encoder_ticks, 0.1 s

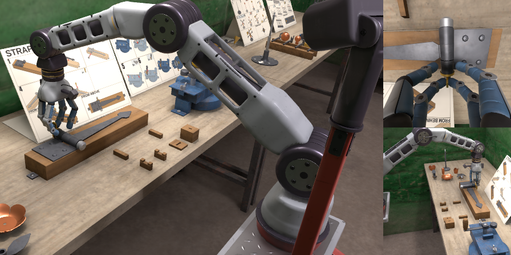R joints -8 52 62 0 68 -82, 1000 100 91, -5 0 -100, 0 100 0, 32, tips 19 -24 146, 18 24 147, -18 8 147, -18 -8 147. Torso joints 355. Base. Camera 159 788 695, 43 -76 -48, -83 -54 11
1956,2643,2756,2051,2826,1114,32,19,-24,146,18,24,147,-18,8,147,-18,-8,147,355,0,0,2048

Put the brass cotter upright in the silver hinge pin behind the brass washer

1956,2643,2752,2051,2830,1114,32,19,-24,146,18,24,147,-18,6,145,-18,-7,145,355,0,0,2048
